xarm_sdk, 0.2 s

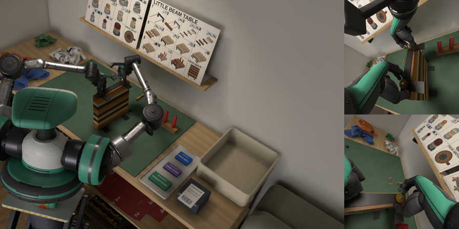R 655 -133 1082, 0 0 -100, 86 50 0, 35, tips 15 22 125, 24 72 126, 6 72 125, -10 40 67, -22 39 60. L 524 -57 1082, 0 -1 -100, -100 -8 0, 35, tips 15 -21 124, 24 -72 126, 7 -71 125, -10 -40 66, -22 -40 59. Base. Camera -799 -521 2232, 74 5 -67, 19 -97 14
right.set_servo_cartesian([654.8, -132.6, 1082.3, 179.8, -0.1, 120.2])
right.set_gripper_position(313)
right.move_thumb(15.2, 21.6, 124.8)
right.move_index(24.0, 71.9, 125.5)
right.move_middle(6.1, 72.1, 125.0)
right.move_ring(-10.2, 39.9, 66.5)
right.move_little(-21.7, 38.6, 59.8)
left.set_servo_cartesian([524.4, -56.9, 1082.4, 180.0, -0.4, -85.5])
left.set_gripper_position(312)
left.move_thumb(15.0, -21.4, 124.1)
left.move_index(23.9, -71.9, 125.9)
left.move_middle(6.6, -71.4, 124.8)
left.move_ring(-10.1, -40.4, 65.7)
left.move_little(-21.7, -39.6, 59.0)
base.move(0.0, 0.0, 0.0)

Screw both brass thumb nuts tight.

right.set_servo_cartesian([655.0, -132.3, 1082.3, 179.8, 0.0, 120.2])
right.set_gripper_position(294)
right.move_thumb(15.2, 23.1, 124.8)
right.move_index(23.9, 69.9, 125.5)
right.move_middle(6.1, 70.6, 126.0)
right.move_ring(-10.2, 40.0, 66.8)
right.move_little(-21.3, 39.3, 59.2)
left.set_servo_cartesian([524.5, -56.5, 1082.4, 180.2, -0.3, -85.5])
left.set_gripper_position(266)
left.move_thumb(15.0, -23.9, 124.0)
left.move_index(23.9, -68.9, 124.9)
left.move_middle(6.6, -70.4, 124.8)
left.move_ring(-10.3, -40.1, 65.9)
left.move_little(-21.5, -39.6, 59.1)
base.move(0.1, 0.0, 0.0)
